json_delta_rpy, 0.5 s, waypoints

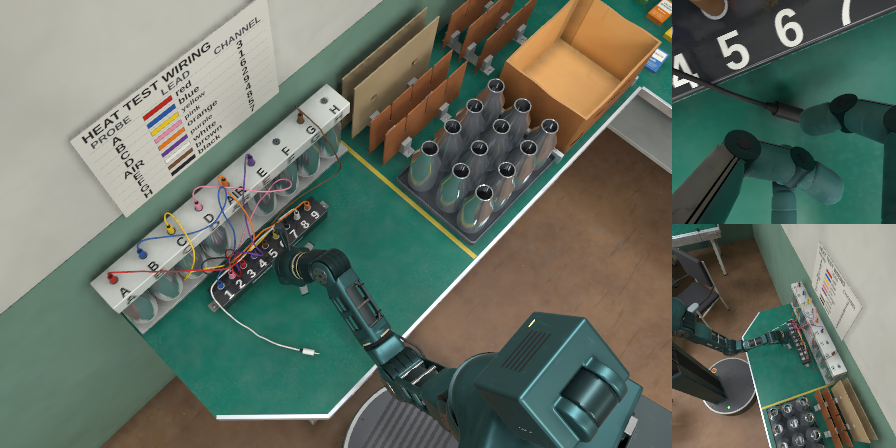R 558 -148 34, 24 -19 -95, -87 -47 -12, 31, tips 0 29 106, 18 10 136, -18 11 137. Base. Camera 204 224 1505, 21 -33 -92, -84 -54 1

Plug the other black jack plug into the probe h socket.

{"arm": {"position": {"x": 18.1, "y": 0.5, "z": -26.7}, "rotation": {"roll": 1.2, "pitch": 2.3, "yaw": -0.4}, "thumb": {"thumb_x": 0.0, "thumb_y": -1.1, "thumb_z": -2.0}, "index": {"index_x": -0.2, "index_y": 0.1, "index_z": 0.1}, "middle": {"middle_x": 0.4, "middle_y": 0.5, "middle_z": 0.1}}}
